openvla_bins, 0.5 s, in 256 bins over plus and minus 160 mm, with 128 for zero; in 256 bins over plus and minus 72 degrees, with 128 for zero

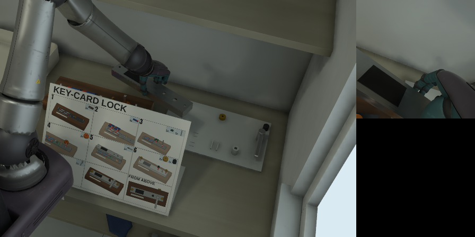R -89 -104 1434, -9 68 73, 60 -55 58, 49, tips 15 15 125, 23 78 125, 6 78 125, -10 42 56, -22 42 51. Base. Camera 1938, 9 -68 -73

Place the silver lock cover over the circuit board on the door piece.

47 105 121 129 113 112 90 128 128 128 128 128 128 128 128 128 128 128 128 128 128 128 128 128 128
